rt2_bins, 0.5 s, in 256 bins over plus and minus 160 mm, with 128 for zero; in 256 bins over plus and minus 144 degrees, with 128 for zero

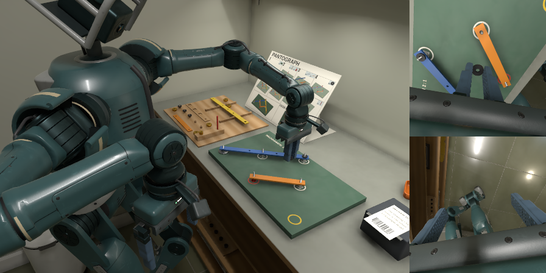R 311 -312 231, 0 0 -100, -38 -92 0, 110. L 543 168 116, -1 0 -100, -67 -74 1, 19. Base. Camera 466 -663 676, -20 83 -52, 97 22 -3

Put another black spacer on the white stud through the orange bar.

0 128 128 128 128 128 128 0 156 105 99 128 128 125 255 128 128 128
